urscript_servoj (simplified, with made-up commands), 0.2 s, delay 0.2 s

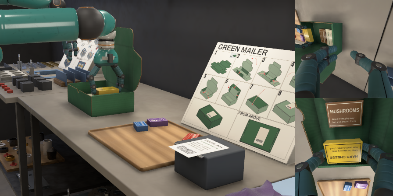R joints 99 39 -77 78 94 -88 63, 530 -62 85, -1 -1 -100, 100 -4 -1, 75, tips 0 -47 146, 12 45 146, -12 45 146. L joints 112 80 -103 89 138 -65 -75, 519 257 173, 5 -50 -86, 6 87 -50, 30, tips 0 24 146, 12 -23 147, -12 -23 147. Torso joints 466. Base. Camera -77 -1351 385, 50 83 -23, 86 -52 1
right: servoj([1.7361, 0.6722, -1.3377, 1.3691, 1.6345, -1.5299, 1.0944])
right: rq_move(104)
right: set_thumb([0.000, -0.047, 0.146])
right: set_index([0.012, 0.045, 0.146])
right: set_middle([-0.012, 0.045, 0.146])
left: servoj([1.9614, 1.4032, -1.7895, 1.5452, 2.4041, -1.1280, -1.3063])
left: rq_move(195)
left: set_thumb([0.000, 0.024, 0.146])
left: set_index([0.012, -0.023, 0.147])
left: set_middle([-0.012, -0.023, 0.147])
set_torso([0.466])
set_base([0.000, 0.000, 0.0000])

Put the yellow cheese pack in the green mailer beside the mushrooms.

right: servoj([1.6594, 0.6083, -1.3643, 1.3060, 1.5635, -1.4536, 1.0769])
right: rq_move(133)
right: set_thumb([0.000, -0.036, 0.145])
right: set_index([0.012, 0.037, 0.146])
right: set_middle([-0.012, 0.038, 0.146])
left: rq_move(194)
set_base([0.000, 0.000, -0.0001])
